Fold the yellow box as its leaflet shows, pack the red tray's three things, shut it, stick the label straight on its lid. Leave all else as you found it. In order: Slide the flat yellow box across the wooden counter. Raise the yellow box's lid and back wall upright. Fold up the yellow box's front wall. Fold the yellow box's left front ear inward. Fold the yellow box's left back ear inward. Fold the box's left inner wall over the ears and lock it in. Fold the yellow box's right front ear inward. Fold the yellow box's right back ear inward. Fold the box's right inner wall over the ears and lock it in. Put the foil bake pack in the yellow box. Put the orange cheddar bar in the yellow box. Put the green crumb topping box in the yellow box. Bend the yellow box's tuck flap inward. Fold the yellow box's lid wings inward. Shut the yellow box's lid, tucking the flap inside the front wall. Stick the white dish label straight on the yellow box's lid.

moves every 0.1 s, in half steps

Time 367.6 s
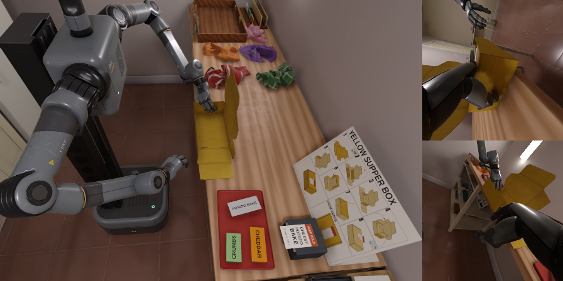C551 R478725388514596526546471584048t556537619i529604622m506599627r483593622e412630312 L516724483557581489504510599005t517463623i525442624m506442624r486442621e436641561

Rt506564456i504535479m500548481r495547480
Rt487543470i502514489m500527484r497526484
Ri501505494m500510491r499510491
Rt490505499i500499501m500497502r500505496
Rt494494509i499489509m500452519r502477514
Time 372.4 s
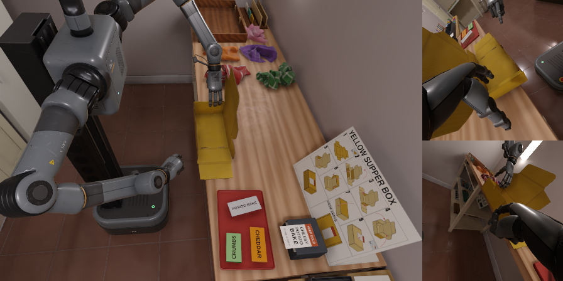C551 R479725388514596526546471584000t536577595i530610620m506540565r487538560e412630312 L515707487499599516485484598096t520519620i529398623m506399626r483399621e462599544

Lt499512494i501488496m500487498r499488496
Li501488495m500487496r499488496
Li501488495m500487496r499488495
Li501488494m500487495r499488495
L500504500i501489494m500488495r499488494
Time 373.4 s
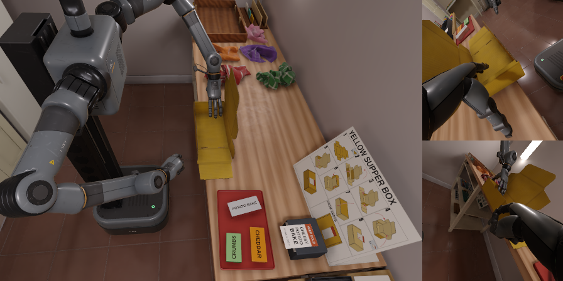C551 R479725388514596526546471584000t536577595i530610620m506540565r487538560e412630312 L515722487499599516485484598096t520526616i532368608m506361612r479367607e465610544

L500546500500500500500i501496496m500496498r500496497
L501534502m500496498
L500526500i501496496r500497498
L498522501m500496498r500498499
L497524503m500497499
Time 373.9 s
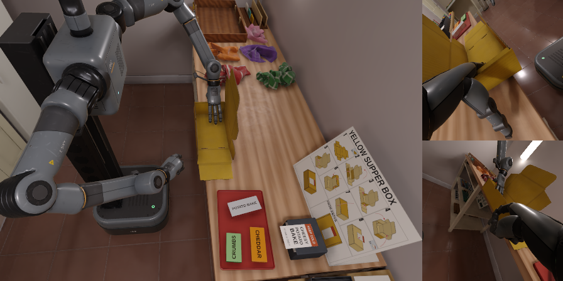C551 R478725388514596526546471584000t536577595i530610620m506540565r487538560e412630312 L515729487499599515485485598096t519526616i532365606m506355608r479363604e467617544

L497524505i501496496m500497498
Li500496496m500494495
Lm500491490
Lm500491490
R507500505
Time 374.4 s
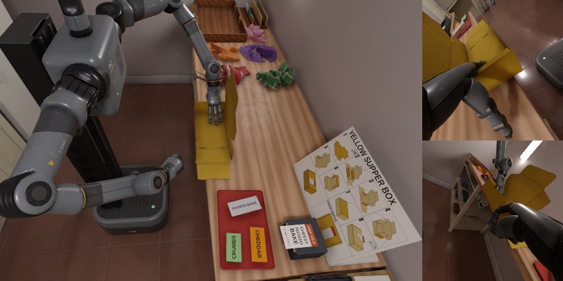C551 R478725388514596526546470584000t536577595i530610620m506540565r487538560e412630312 L515730486500599514484486598096t519527616i533360600m506347601r479362604e467618544

R526504517 Lm500501501
R550510531 Lm500505505
R564510537500502500500 Lm500505506
R563510536
R554508522506498498500 Lm500505505
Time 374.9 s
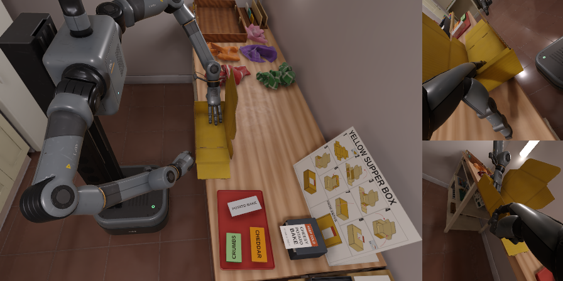C551 R490728395514596526547471583000t536577595i530610620m506540565r487538560e423638313 L515731487500599515485486598096t519527616i533360600m506348602r479362604e467618544

R549506505509494495500 Lm500507507
R547504499509494495500 L497514505m500509509
R546504505510492496500
R546506513507490496500 Lm500509509
R544506520506488498500 Lm500510509
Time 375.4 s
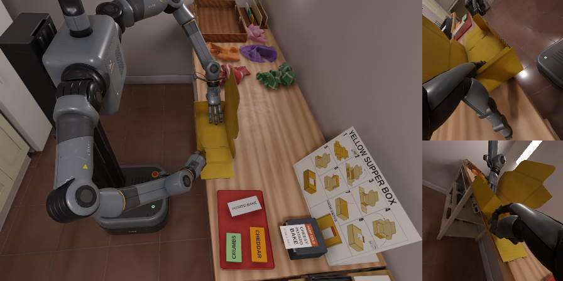C551 R503729396516592535540462583000t536577595i529609621m506540565r487538560e433643315 L515731487501599514484487598096t519527616i533360600m506350604r479362604e466619544

R541504526503484500500
R539504530500482500500
R534506534500480500500
R528506539498478501500
R524504543496474501500
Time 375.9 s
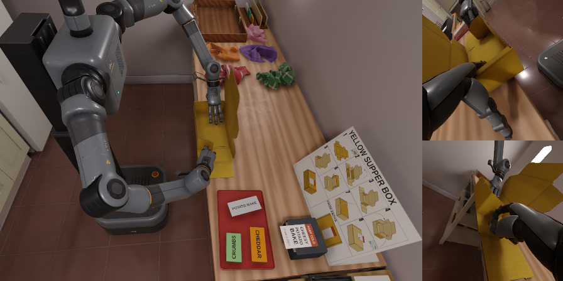C551 R512730405510592538524460589000t536577595i529609621m506540565r487538560e449646321 L515731487501599513484488598096t519528615i533360600m506351605r479362604e466619545

R518502545496472501500
R509502547496470501500i500502500
R501500547494468500500
R491498545494470500500
R486498539494472500500i500503499
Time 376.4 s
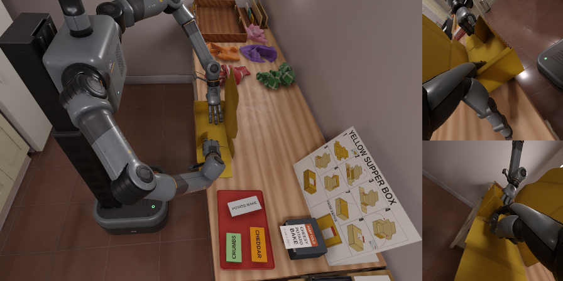C551 R513730417499593536498464593000t536577595i530610621m506540565r487538560e464646330 L515731487500599512484488598096t519528615i533360600m506351605r479362604e466619545

R490500522496484501500
R497500508498494501500
Ri500501499
Lm500508507
Ri500501499
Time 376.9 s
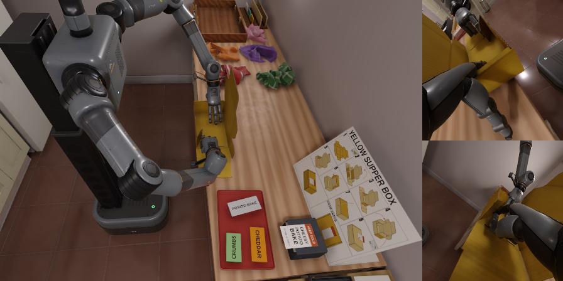C551 R512730420496594534491466593000t536577595i530612620m506540565r487538560e467645333 L515731487500599512484488598096t519528615i533360600m506351605r479362604e466619545

Ri500500499
Ri500499500 Lm500507507
R503502497500502500500i500498500 Lm500506506
R509502489500510500500 Lm500505506
R514502477503516500500i500498501
R515502468506522500500 Lm500506506
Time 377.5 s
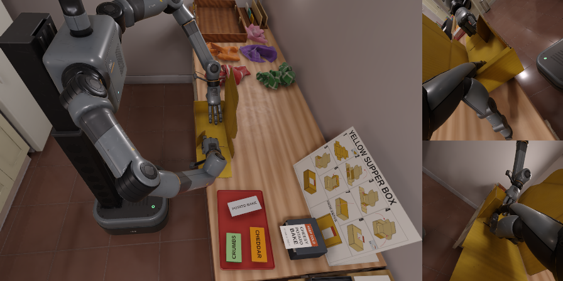C551 R513730417498594535497465594000t536577595i530610620m506540565r487538560e465645331 L515731487500599513484488598096t519528615i533360600m506350605r479362604e466619545

R511502467506524500500 Lm500506505
R504502465503524500500i500499500 Lm500503502
R500502466503524500500 Lm500502501
R494500466504522499500i500501500 Lm500504503
R490500467504522499500 Lm500505504
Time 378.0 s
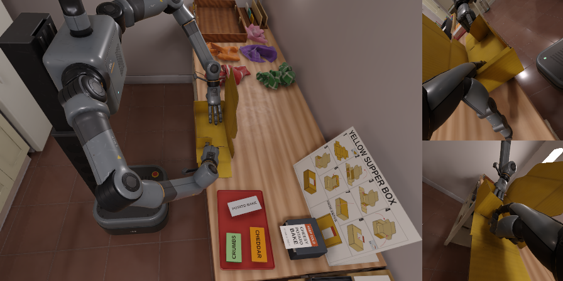C551 R514730408507592538518461591000t536577595i529609621m506540565r487538560e454646324 L515731487500599513484487598096t519528615i533360600m506350604r479362604e466619544

R487500469504522499500 Lm500506506
R485500473502520499500 Lm500504505
R490500482502512499500
hold
Lm500504505
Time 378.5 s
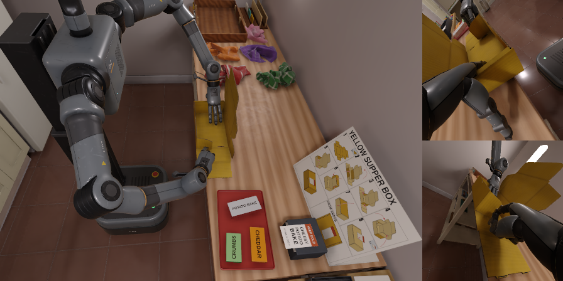C551 R511730402513591539529459586000t536577595i530610621m506540565r487538560e444646319 L515731487500599513484487598096t519528615i533360600m506350604r479362604e466619544

hold
R505500496
R521498466 Lm500506506
R541496435 Lm500507506
R556494430498500501500 Lm500506505
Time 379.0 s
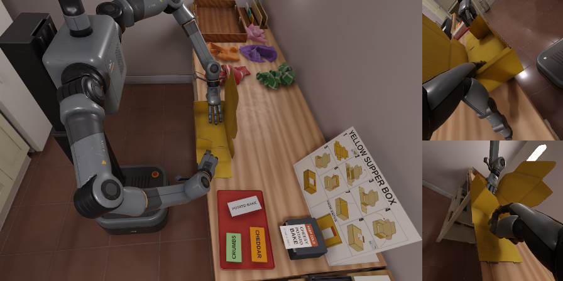C551 R515729395513591539529459586000t536577595i530610621m506540565r487538560e445644319 L515731487500599513484487598096t519528615i533360600m506350605r479362604e466619544

R563494448
R575494477497502503500 Lm500507506
R588492503494504502500 Lm500507507
R592490518493506501500
R592490526494506502500 Lm500505506
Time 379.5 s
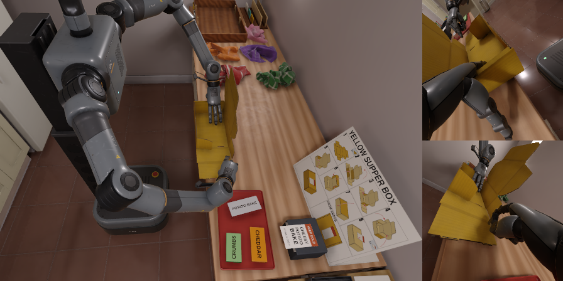C551 R536727389513593535532462587000t536577595i530610621m506540565r487538560e457645325 L515731487500599513484487598096t519528615i533360600m506350604r479362604e466619544

R580494537494504502500
R565496550496502501500 Lm500506506
R543500568497502500500 Lm500507507
R520502575 Lm500508507
R491504542499498498500
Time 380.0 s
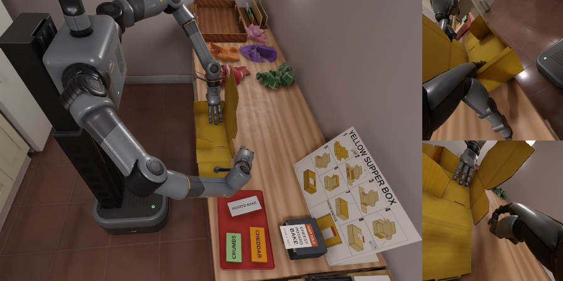C551 R551726402512594532534465587000t536577595i530610621m506540565r487538560e470648337 L515731487500599513484487598096t519528615i533360600m506350605r479362604e466619545

R469502501502494499500 Lm500507506
R459504474504492499500 Lm500508507
R459504474506492498500
R459506483507490499500 Lm500508508
R457508490509486498500 Lm500507507
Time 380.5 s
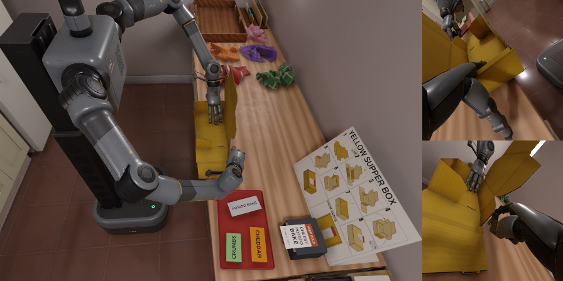C551 R541727401511592536527462588000t535577595i530610621m506540565r487538560e464648331 L515731487500599513485487598096t519528615i533360600m506351605r479362604e466619544

R457512500509484498500 Lm500506506
R460514508510486499500t500501500 Lm500507507
R465516520510488499500
R467520529507490499500
R473518536504492499500
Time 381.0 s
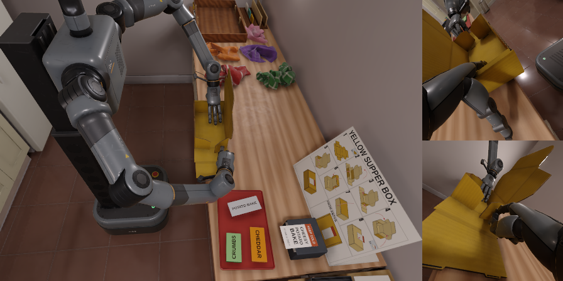C551 R530730405508589545516454587000t535578595i529610621m506540565r487538560e460652330 L515731487500599513485488598096t519529615i533360600m506350605r479362604e466619545

R482516540502492499500
R490514543500492500500t500499500
R495512544 Lm500508507
R501508528
Lm500509508
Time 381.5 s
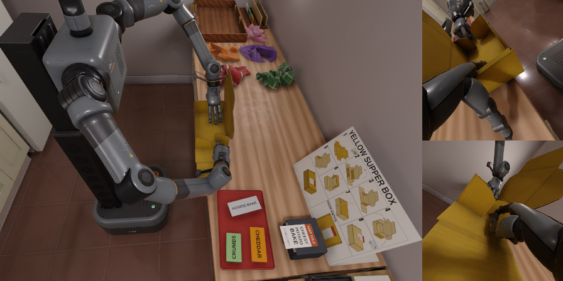C551 R526734415506588547512453587000t535577595i529609621m506540565r487538560e462656334 L515731487500599512485488598096t519529615i533360600m506351605r479362604e466619545

R502502499500498500500i500501499
hold
Lm500508507
Lm500507507
R505502512500502500500 Lm500506506
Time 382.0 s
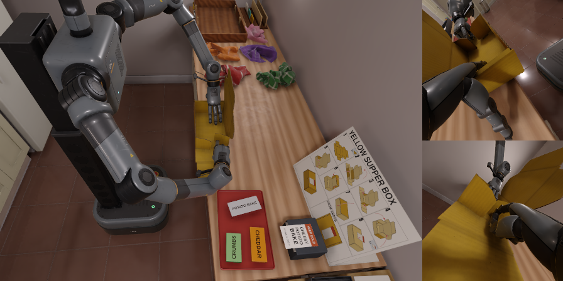C551 R526734415506588547511453587000t535577595i529609620m506540565r487538560e462656334 L515731487500599512485488598096t519529615i533360600m506351605r479362604e466619545

R508506530500504500500 Lm500505505
R514508544498504501500 Lm500505506
R521506543498506501500
R520504533i500500501
Lm500505505
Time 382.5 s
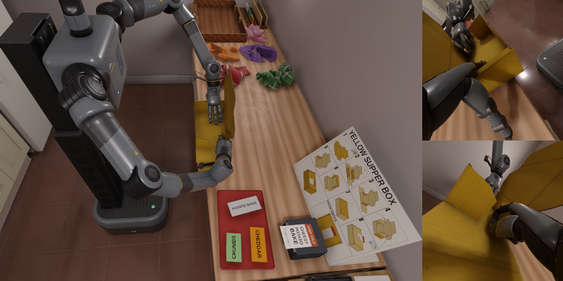C551 R530735424507588546514453587000t535577595i530610620m506540565r487538560e466659339 L515731487500599513484488598096t519529615i533360600m506350605r479362604e466619545

R504500502500502500500i500501500 Lm500501501
Lm500498497
Lm500496495
R503502500 Lm500496495
Lm500498497
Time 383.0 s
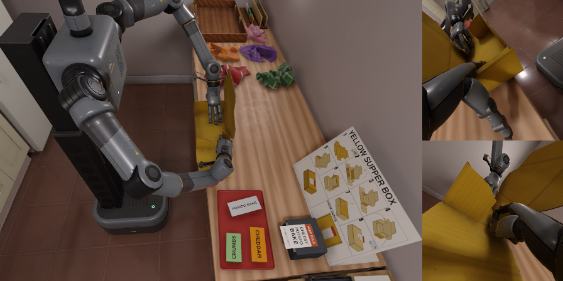C551 R530735424508588546515453587000t535577595i530610621m506540565r487538560e465659339 L515731487500599514484486598096t519529615i533360600m506346600r479362604e466619544

Lm500501500
R496500495 Li500499499m500504504
R490500485500498500500 Li500497497m500509510
R487500476500496500500 Li500496496m500508509
R488498474500496500500 Li500498497m500508509r500501500
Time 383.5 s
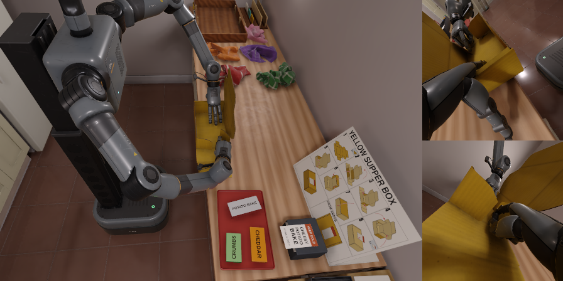C551 R528735421507588546514453587000t535577595i530610620m506540565r487538560e464658337 L515731487500599514484486598096t519529615i533358598m506347601r479362604e467619544

R491498474500496500500 Li500501501m500510510
R494498471500496500500
R496496471i500499500 Li499505505m500504504r500499500
R501496470 Lm500507507r500501502
R503494473 Lm500510510r500503503
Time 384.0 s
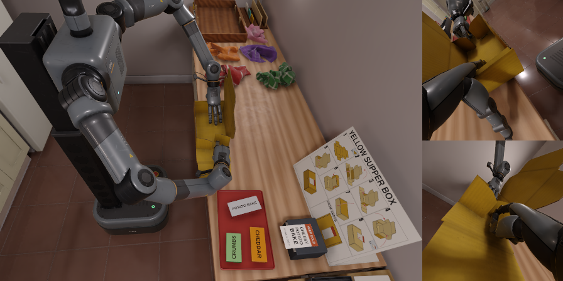C551 R526733413506588547511453587000t535577595i529609621m506540565r487538560e462655334 L515731487500599513484487598096t519529615i533361601m506348602r479362604e466619544

R505492472500504500500 L497510505i500501502r500502502
R508492472500506500500i500501500 Li500504504r500501501
R510492472 L497512505i500501502m500510510r500499500
R502482466498504501500 Lm500511510r500498499
R488466452 Lr500498497
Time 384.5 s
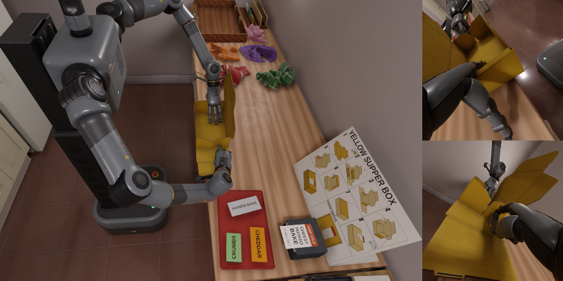C551 R528731406508588546514453587000t535577595i530610621m506540565r487538560e459652330 L515731487500599513484487598096t519529615i533362603m506349603r479363605e466619544

R477454443 Li500498498r500496495
R474450440 Li500496496
R479462455 Lr500501500
R490482479 Li500497497r500503503
R500498497501498502500 Li500500499
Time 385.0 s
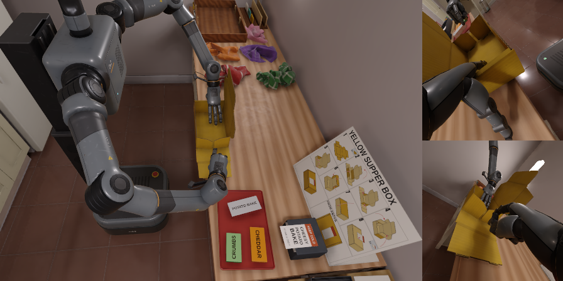C551 R522719393508589546515453587000t535577595i530610621m506540565r487538560e451642321 L515731487500599513484488598096t519529615i533359599m506349604r479361602e466620545

Li500501501
R501502502 Li500503503
hold
hold
Rt500494508i500499501m500499505 Li500501501
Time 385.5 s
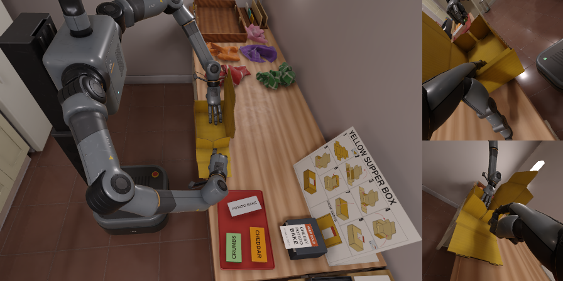C551 R522720393507588546515453587000t535577595i530610621m506540565r487538560e452642321 L515731487500599512484488598096t519529615i533362602m506349603r479362603e466620545

Rt497473523i500498502m500500522r501497514
Rt490436531i500497502m500527552r500510545
Rt486424521i500496502m500560554r497547560
Rt486443508r495565547
Rt489464496m500539510r495560519
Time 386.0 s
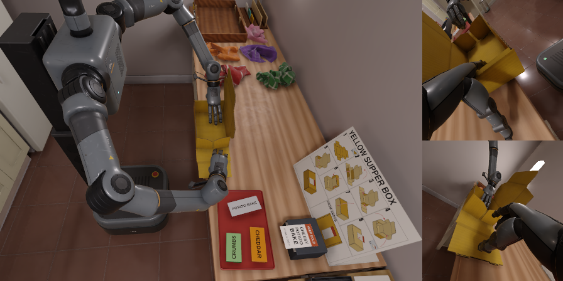C551 R522720393507588546515453587075t523505626i529607623m506586625r485573621e452642321 L515731487500599512484488598096t519529615i533362602m506349603r479362603e466620545

Rt494482496m500520500
Rm500511499r499514497
hold
hold
Rm500501500r500501500
